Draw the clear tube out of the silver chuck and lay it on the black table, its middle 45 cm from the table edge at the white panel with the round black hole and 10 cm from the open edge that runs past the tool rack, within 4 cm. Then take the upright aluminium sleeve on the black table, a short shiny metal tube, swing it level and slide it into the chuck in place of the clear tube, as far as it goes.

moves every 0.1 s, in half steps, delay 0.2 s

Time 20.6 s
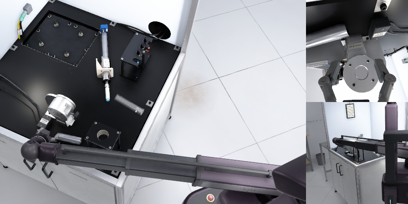C560 R413844406512574566410480538057e433808370

R522528509476556531500
R520526508476556531500
R519524508476556531500
R517522505476556531500
R514518503475556529500
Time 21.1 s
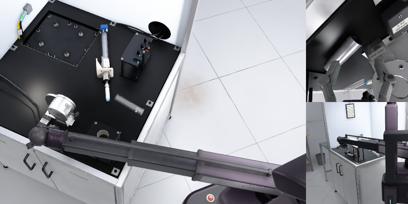C560 R420852408514590541451470582057e437808383

R512516503474556526500
R511512505476552522500
R510508502477546519500
R506504500484534513500
R504502502490522509500
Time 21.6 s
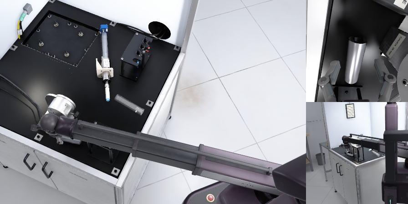C560 R423857409505599514504485599057e445808396

R502500501494510504500
hold
hold
R500500500500500500500
hold
R500510500e500510500
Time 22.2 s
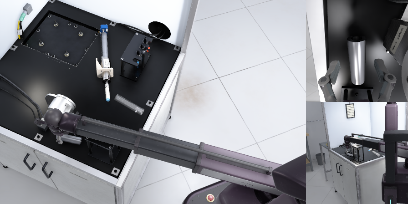C560 R424857409501600507519493598057e448808400

R500526500e500526500
R500538500e500538500
R500538500e500538500
R500526500e498528499
hold
hold
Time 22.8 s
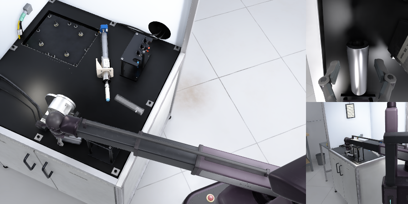C560 R424864409501600507519493598057e448815400

hold
hold
R500500500500500500460
R500500500500500500460
R500500500500500500460
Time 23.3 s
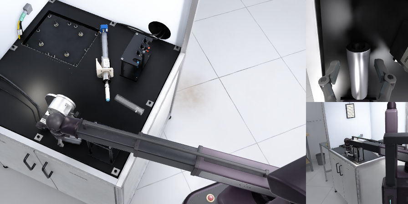C560 R424865409501600507519493598057e448816400

R500500500500500500460
R500500500500500500462
hold
hold
hold
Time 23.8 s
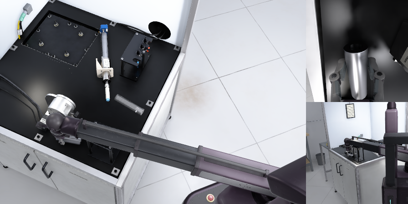C560 R424865409501600507519493598034e448816400

R500498500
R500492500e500492500
R500480500e499480502
R500468500e499468502
R500456500e500462500
R502446501e500456500
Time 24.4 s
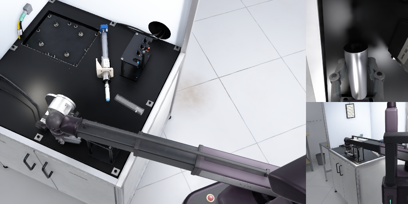C560 R424862409501600507519493598034e448814400

R502440501e498456499
R500440500e498456499
R500444500e498456499
R500440500e498456499
R500442500e498458499
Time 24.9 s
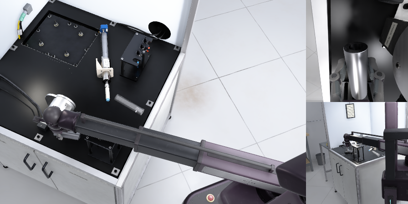C560 R424850409501600507519493598034e448802400

R500444500e498458499
R500442500e500458500
R500440500e500456500
R500444500e500458500
R500442500e500456500
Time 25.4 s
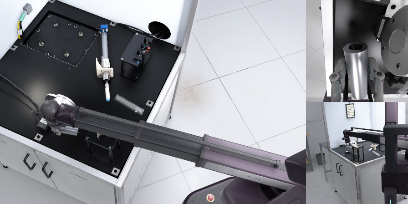C560 R424837409501600507519493598034e448790400

R500442500e500456500
R502442501e500456500
R502444501e500456500
R500452500e499458502
R500462500e499464502
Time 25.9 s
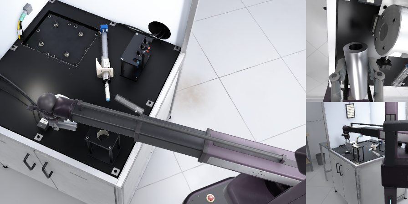C560 R424826409501600507519493598034e448777400

R500480500
hold
hold
hold
hold
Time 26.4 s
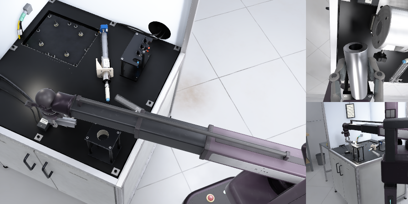C560 R424819409501600507519493598034e448770400

R507500505
R517500511
R530500521498500499500
R542500528
R556500538496500500500
R565500542
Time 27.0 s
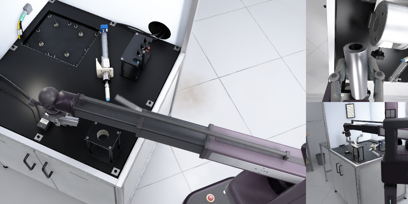C560 R426819411501600507519493598034e451770403

R570500546497502501500
R568500545496502500500
R567500547
R566500544496500498500
R558500539497500501500
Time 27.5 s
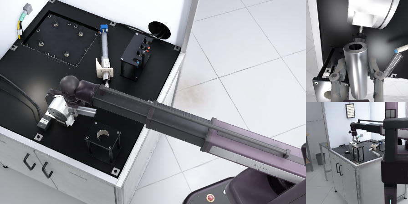C560 R444819423500600503520497598034e468770414

R547500532497500501500
R534500523
R520500515
R508500506
hold
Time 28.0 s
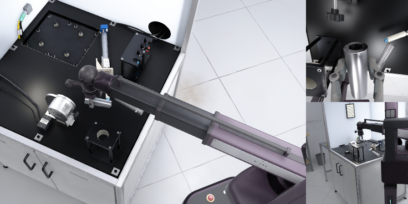C560 R458819433500600500520500598034e482770423

hold
R500500500
R500506500e500506500
R500516500e500518500
R500528500e500530500
R500538500e500536500
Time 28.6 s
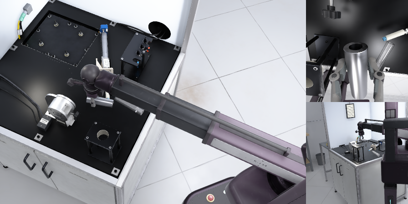C560 R460819434500600500520500598034e483771424

R500548500e500542500
R500558500e500544500
R500556500e500544500
R502554501e500544500
R500556500e500544500
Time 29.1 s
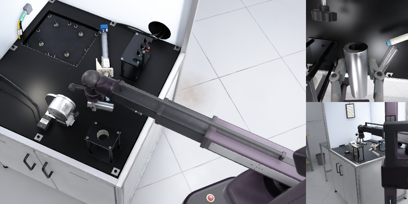C560 R460830434500600500520500598034e483781424

R500554500e500542500
R500554500e500544500
R500556500e500544500
R500554500e500544500
R500554500e500542500
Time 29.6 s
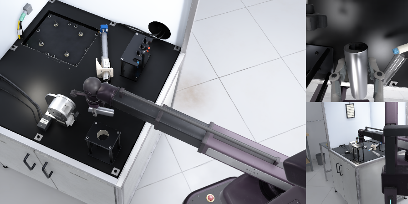C560 R460842434500600500520500598034e483793424

R500554500e500544500
R500554500e500544500
R500556500e500544500
R500556500e500544500
R502550501e500544500
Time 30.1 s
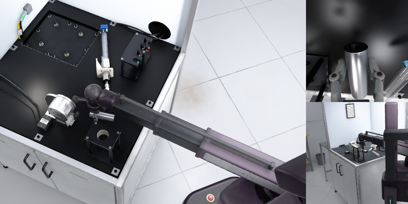C560 R460855434500600500520500598034e483806424

R502538501e500540500
R500524500e500524500
hold
hold
R501500498500500500522
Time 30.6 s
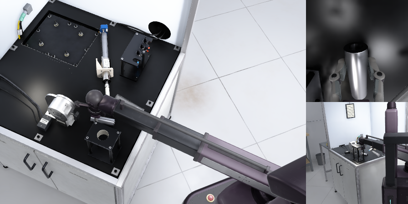C560 R460865434500600500520500598034e483816424

hold
hold
hold
hold
hold
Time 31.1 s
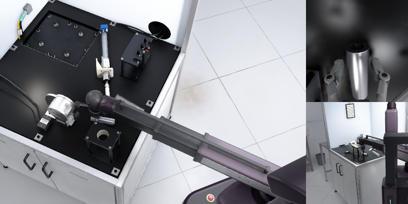C560 R460865434500600500520500598045e483816423

hold
R502500501500500504500
R507500499501500509500
R514498497502500516500
R521496496505500524500
